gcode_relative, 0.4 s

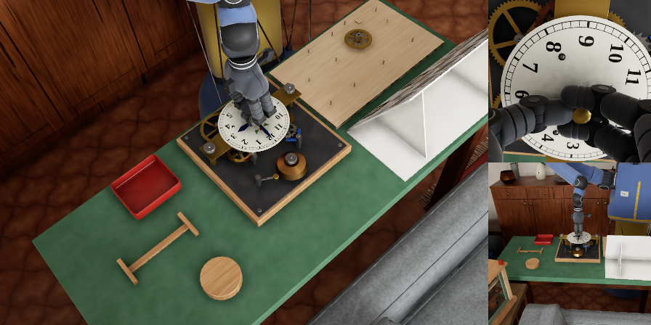R 659 -264 929, 0 0 -100, 95 33 0, 0, tips 0 -7 158, 15 1 159, -15 -1 158. Camera 1396 -490 1929, -52 13 -84, 39 91 -10

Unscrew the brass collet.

G91 G1 X-0.3 Y0.0 Z-2.9
